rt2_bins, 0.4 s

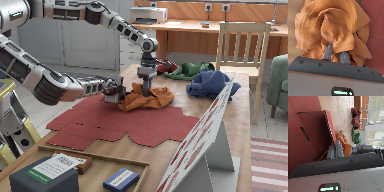R 462 174 40, 30 84 -45, 14 43 89, 2. L 565 193 30, -4 -13 -99, -34 -93 14, 23. Base. Camera 579 -1168 534, -2 93 -35, 100 2 1

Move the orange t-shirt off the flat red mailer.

0 128 128 128 128 128 128 255 128 128 128 128 128 128 236 128 128 128
